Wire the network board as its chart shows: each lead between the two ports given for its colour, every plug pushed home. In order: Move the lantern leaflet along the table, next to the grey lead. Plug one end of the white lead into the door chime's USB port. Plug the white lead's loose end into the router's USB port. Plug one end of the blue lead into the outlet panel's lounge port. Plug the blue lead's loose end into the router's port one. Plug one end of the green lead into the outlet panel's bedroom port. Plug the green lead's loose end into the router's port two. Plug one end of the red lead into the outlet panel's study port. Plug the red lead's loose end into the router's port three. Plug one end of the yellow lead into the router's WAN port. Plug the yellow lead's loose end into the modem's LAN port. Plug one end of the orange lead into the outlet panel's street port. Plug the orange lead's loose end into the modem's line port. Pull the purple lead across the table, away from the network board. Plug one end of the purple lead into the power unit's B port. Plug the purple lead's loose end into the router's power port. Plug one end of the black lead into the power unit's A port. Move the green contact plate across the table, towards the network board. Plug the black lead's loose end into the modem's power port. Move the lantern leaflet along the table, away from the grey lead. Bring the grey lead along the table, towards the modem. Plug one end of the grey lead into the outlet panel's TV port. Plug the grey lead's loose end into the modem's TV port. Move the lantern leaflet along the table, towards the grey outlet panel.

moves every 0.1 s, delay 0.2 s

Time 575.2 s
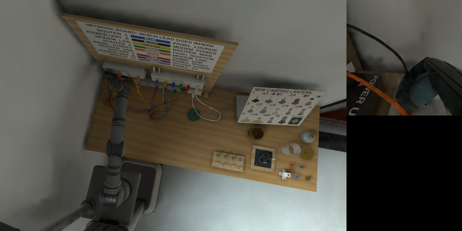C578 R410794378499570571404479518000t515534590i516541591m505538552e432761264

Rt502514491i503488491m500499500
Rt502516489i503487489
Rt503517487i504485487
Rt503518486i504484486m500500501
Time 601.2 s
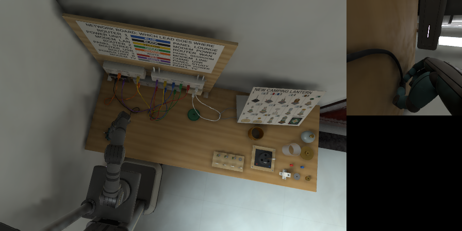C578 R396839291432572513482500402006t514526590i515551591m505537562e434747257

Rt500498500
Rt501501499i501497499
Rt501505497i501494496m500500497
Rt501509496i502492495
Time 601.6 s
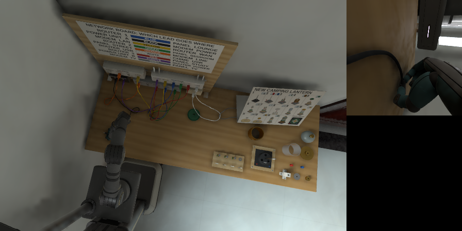C578 R396839290432572513482500402004t514526590i515549592m505537562e434747257

Rt501507497
Rt501508497i502492496m500500497
hold
Rm500500497
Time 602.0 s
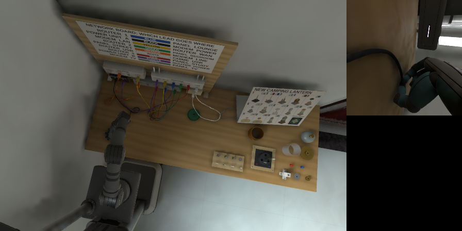C578 R396839291432572513481500402002t515528589i516548591m505537559e434748257

hold
R501495500m500500498
R502483500e503489492
R501465500t501508497i500491496m500500498e502480485
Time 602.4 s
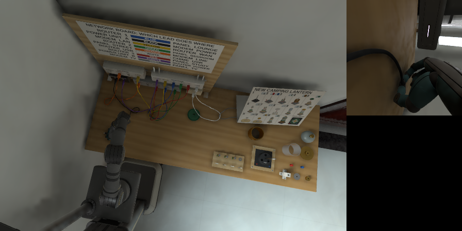C578 R396839291432572513481500402002t515528590i517548591m506537556e434747257

R501447500t501505498i499494498m500500498
R501438504500503500500t500503499i499496499
R502437510499507500500t501504498i501495498m500501499
R503445518498513501500t501506498i501494497
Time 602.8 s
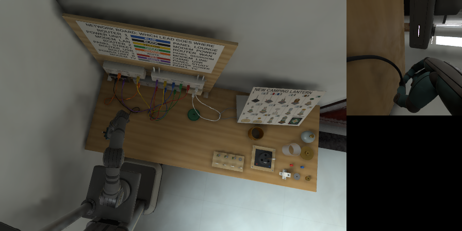C578 R396828291432572513481500402002t515528590i516548592m506537554e435742253

R504458525497518501500t501507497
R505470530497522502500i501493496
R505478533497523502500t501509496i502492495
R506482534497524502500
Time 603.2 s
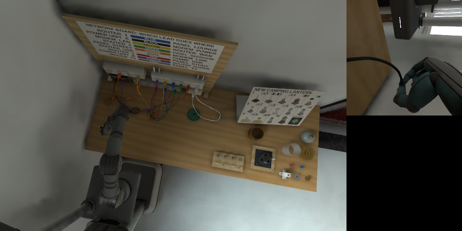C578 R397810297434572522467498406003t515527590i515548592m506538553e434735246

R505483533497524502500t501506497i501494497
R505484533498524502500t500505498i500495497
R505484533498524502500t500506497i500494496
R505484533498524502500t500504498i500496498
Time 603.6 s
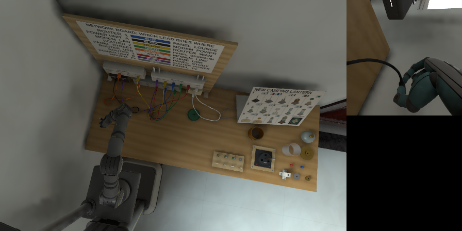C578 R399804308441572536443494418003t515528590i516548592m506538553e435734245

R505484533498524503500
R505484533499524503500t501506497i501494497
R505484533499524503500t501507497
R505485533499524503500i501493496
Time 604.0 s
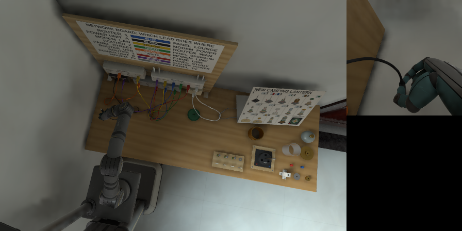C578 R400799320451572549423490437003t515527590i515548592m506538553e435734244

R505485533499524503500t501508496i502492495
R505487534499524503500t501509496
R505488535499524503500t501510496i502491495
R505490535499524503500
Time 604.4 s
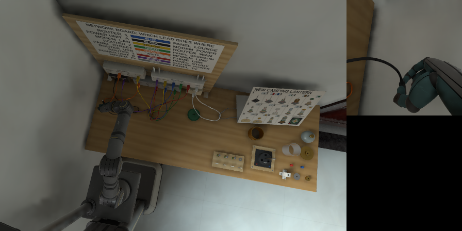C578 R402794331464571560409487460003t515528590i516548592m506538553e435733244

R505492535500524503500
R505495536500524503500
R505498537500524503500
R506499543501523503500
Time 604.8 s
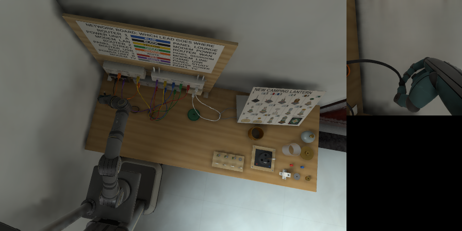C578 R405791343479571567402483487002t515528590i517548592m506538553e433733244

R508499550501522503500
R509500553501517502500
R509500550501511501500
R507500538
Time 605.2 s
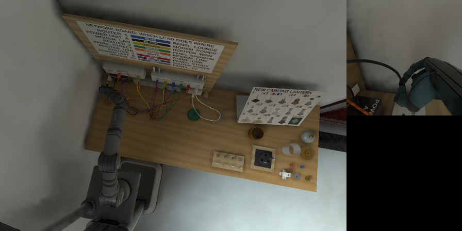C578 R407790358494571570403480512002t514528590i517548592m506538553e431737248

hold
R502500509
hold
Rt502506497i500493496
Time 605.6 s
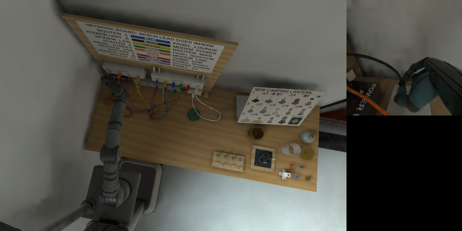C578 R409790370498571571404479518002t514528590i517548592m506538553e430747257

Rt501504498i499495497
Rt502504498
R501499499t501504498i500495498
hold
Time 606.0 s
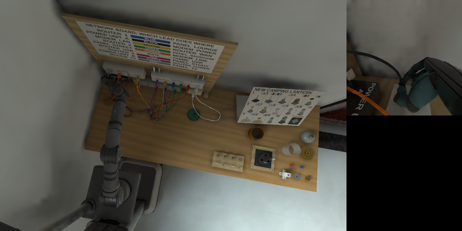C578 R409791370498570571404479518003t515528590i515548592m506538553e430747257

hold
hold
R500501503
R499502505
R499503506
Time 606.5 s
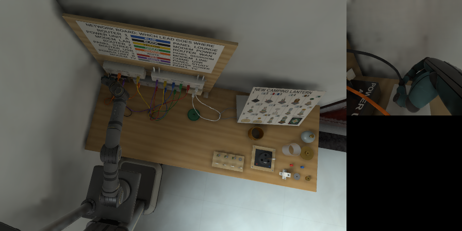C578 R410790370498570571404479518003t515527590i515548592m506538553e430747257

hold
R501500501
hold
hold
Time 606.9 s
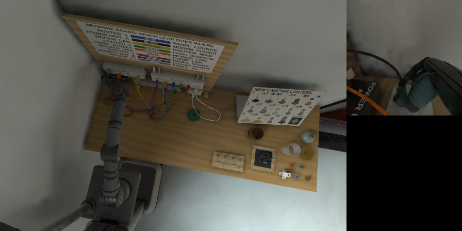C578 R409791372498570571404479518003t515527590i515548592m506538553e430749259

hold
R501499501
hold
R501499502
R500499502
R501499503
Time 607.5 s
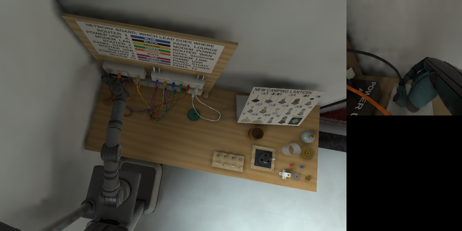C578 R409791372498570571404479518003t515527590i515548592m506538553e430750259

R501499503
R502498503
R502498503
R502497503t499505498i501495497
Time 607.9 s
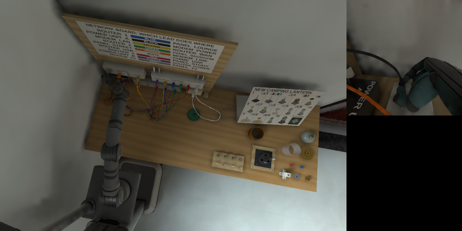C578 R409791373498570571404479518003t516527590i515548592m506538553e429751260

R502497504t499506498i501494497
Rt499507497i501493496
Rt500508497i502492496
Rt500509496i502492495
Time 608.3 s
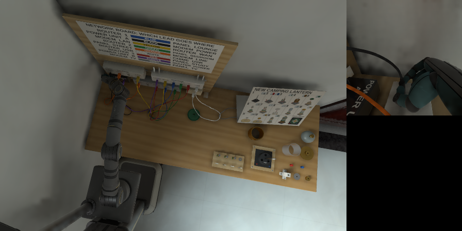C578 R409790374498570571404479518003t516527590i515547592m506538553e429752260

Rt500510496i502491495
hold
hold
Rt500516492i501486491
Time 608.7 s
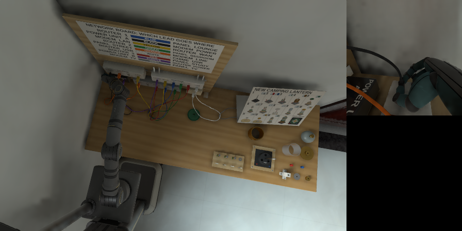C578 R410790374498570571404479518003t516527590i517547592m506538553e429753260

Rt501523485i502480484
hold
Rt502524484i504479483
R502500503
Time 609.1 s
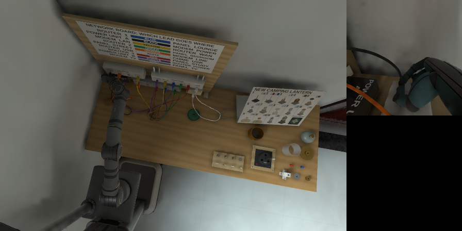C578 R410790374498570571404479518003t516527591i516547592m506538553e429752260

R503500504
R503500506
R504501506
R504501507
